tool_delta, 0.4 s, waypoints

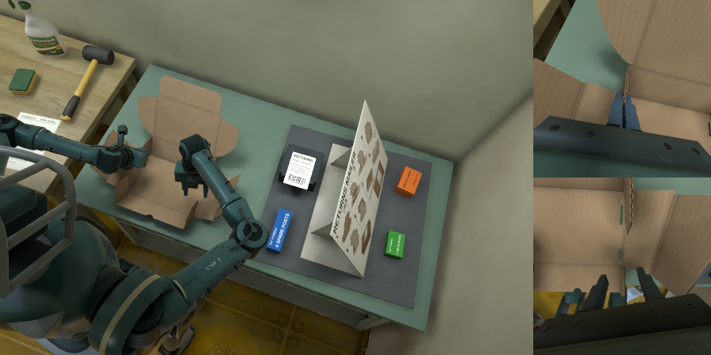R -169 1155 501, -6 97 -23, 100 4 -8, 51. L -365 1188 664, 20 78 60, 94 1 -33, 2. Base. Camera 1262, 4 90 43, 100 -5 0

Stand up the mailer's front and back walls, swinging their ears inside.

R481496491485519438531 L500500500500501500498 B500500500
